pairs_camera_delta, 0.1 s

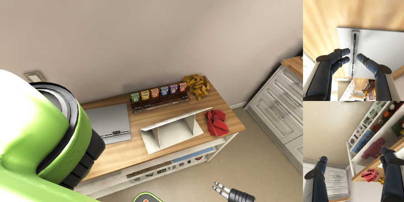R 382 460 723, 2 29 96, -84 -51 18, 126, tips 0 -75 146, 12 74 147, -12 74 147. L -526 229 945, 36 56 75, -16 -75 64, 16, tips 0 17 145, 12 -16 146, -12 -16 146. Base. Head 32 52. Camera 976, 0 -61 -79

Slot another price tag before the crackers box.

R: position x=+0 y=+0 z=+0 | L: position x=-2 y=+0 z=+0 rotation rx=-0.2 ry=-0.6 rz=-1.2 grip=+1 thumb thumb_x=+0 thumb_y=+0 thumb_z=+0 index index_x=+0 index_y=+0 index_z=+0 middle middle_x=+0 middle_y=+0 middle_z=+0 | base forward=+0 left=+0 turn_left=+0.0 | head pan=-0.1 tilt=+0.0
